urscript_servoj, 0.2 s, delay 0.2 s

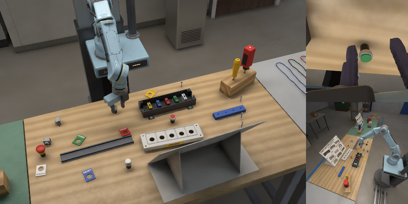R joints 12 38 8 95 -22 54 -35, 606 -61 85, 3 -2 -100, 36 -93 3, 42. Torso joints 508. Base. Camera 1671 -258 1170, -67 22 -70, 33 94 -2
servoj([0.2051, 0.6598, 0.1465, 1.6548, -0.3911, 0.9387, -0.6099])
rq_move(107)
set_torso([0.508])
set_base([0.000, 0.000, 0.0000])

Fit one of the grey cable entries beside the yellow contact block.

servoj([0.4559, 0.7067, 0.2235, 1.5695, -0.4596, 0.9456, -1.0702])
